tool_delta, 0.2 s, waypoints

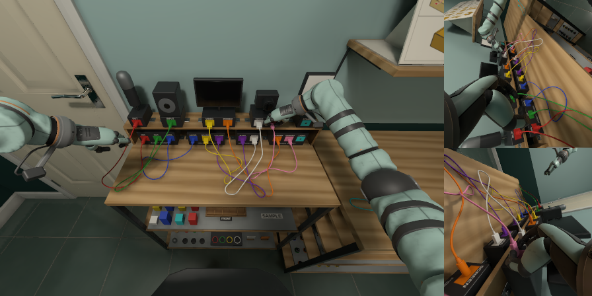R 191 419 490, -10 91 40, -99 -6 -11, 2, tips 19 29 91, 15 49 92, 6 37 53. L -292 339 300, -17 90 40, -93 -1 -37, 10, tips 14 -23 90, 15 -56 91, 6 -37 62. Base. Head 0 41. Camera 1366, 0 75 66, 100 0 0

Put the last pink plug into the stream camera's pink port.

R497499502500500500498t500525482i506476480m500500500 L499499501500500500501t500501500i500500500m500500500 B500499500
